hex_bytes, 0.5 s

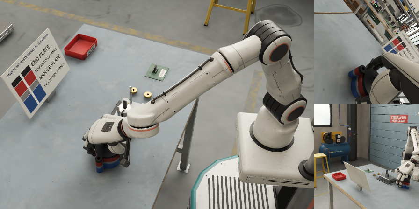R -119 1062 775, 7 98 19, -94 0 34, 77, tips 22 17 177, 34 116 178, 9 116 178, -15 61 80, -31 59 72. Base. Camera 1097, 3 72 69, 100 -4 0

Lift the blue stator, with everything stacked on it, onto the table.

80D80285880080080089C800800800800800800800800800800800800800800800800800800
